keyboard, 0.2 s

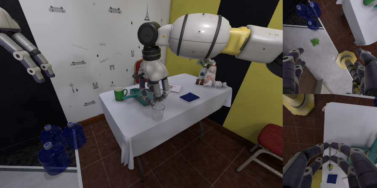R 75 327 552, 11 99 9, -62 0 79, 5, tips 29 -15 235, 29 16 235, -29 14 235, -29 -14 235. L -496 137 417, 0 100 0, 100 0 3, 202, tips 29 117 235, 29 -117 235, -29 -117 235, -29 117 235. Camera 483, 0 47 88, 100 0 0

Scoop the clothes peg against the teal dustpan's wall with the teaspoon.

R> a7 r9 w20 k2 e7 j3 x5 thumb 0 7 -4 index 0 -9 -4 middle 0 -9 -5 ring 0 9 -5
